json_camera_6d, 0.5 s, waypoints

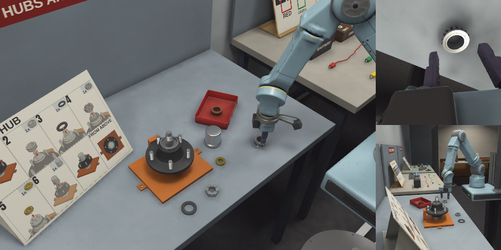R 244 44 1180, 0 73 68, 5 -68 73, 55. Base. Camera 1755, 0 -72 -69
{"arm": {"position": [0.244, 0.044, 1.180], "rotation": [-0.999, -0.029, 0.036, 0.046, -0.682, 0.730], "gripper": 0.055}, "base": [0.000, 0.000, 0.000]}

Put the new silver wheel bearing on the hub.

{"arm": {"position": [0.243, 0.062, 1.200], "rotation": [-0.999, -0.028, 0.036, 0.045, -0.682, 0.730], "gripper": 0.055}, "base": [0.000, 0.000, 0.000]}
